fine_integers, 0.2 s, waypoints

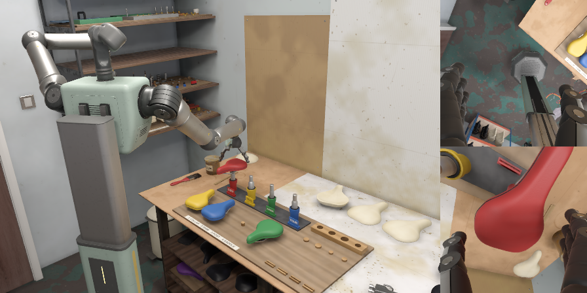R 685 -327 211, 15 3 -99, 2 100 4, 126, tips 0 -78 144, 23 76 145, 0 76 146, -23 76 146. L 451 263 602, 0 0 -100, 0 -100 0, 126, tips 0 76 145, 23 -74 147, 0 -74 147, -23 -74 147. Base. Camera -1207 -859 1059, 89 29 -36, 29 -96 -5
68480,-32681,21133,356,29908,553,12610,0,-7798,14372,2303,7643,14538,0,7587,14574,-2303,7601,14565,45085,26250,60168,-31400,-2,45,12610,0,7574,14486,2303,-7407,14654,0,-7407,14654,-2303,-7407,14654,0,0,0

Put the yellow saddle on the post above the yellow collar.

66698,-31539,21616,2714,29898,358,12610,0,-7830,14357,2303,7574,14516,0,7578,14582,-2303,7565,14593,45072,26271,60178,-31401,-4,47,12610,0,7575,14485,2303,-7409,14653,0,-7409,14653,-2303,-7409,14653,-4,-2,-2
